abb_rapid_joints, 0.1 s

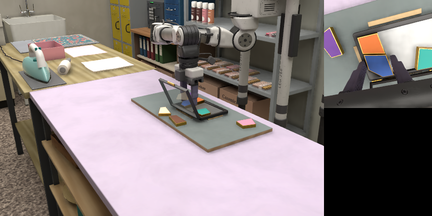R joints 18 95 -81 106 -82 96 -99, 635 280 36, 0 2 -100, -14 99 2, 51. Torso joints 549. Camera 1139 1324 468, -33 -87 -37, -93 37 -3
MoveAbsJ [18.5,95.4,-80.8,105.9,-82.0,96.0,-99.4], vmax, fine, tool0;
g_MoveTo 51.2;
Set_torso [548.7];

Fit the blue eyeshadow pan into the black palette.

MoveAbsJ [18.6,95.7,-80.4,105.8,-81.7,96.2,-99.6], vmax, fine, tool0;
g_MoveTo 60.2;
